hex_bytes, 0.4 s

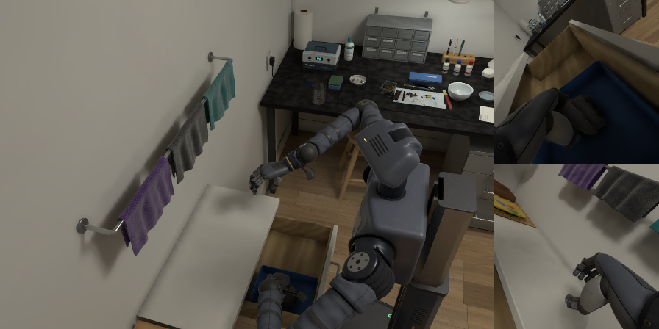R -15 1187 1140, -45 88 -13, -85 -47 -25, 40, tips 15 20 124, 21 75 125, 4 74 125, -13 75 122, -27 77 110. L 45 1439 857, 0 100 0, -29 0 -96, 25, tips 15 -27 124, 21 -67 125, 4 -66 125, -12 -67 121, -28 -69 110. Base. Camera 1458, -4 68 74, 100 6 0

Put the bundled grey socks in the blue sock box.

8008008008008008009578008008008008008008008008008008008008008008007FF8027EB800800800A997F48467FF8017DE8017FF7D17FF7FF7DB8027FF7DC800800800800
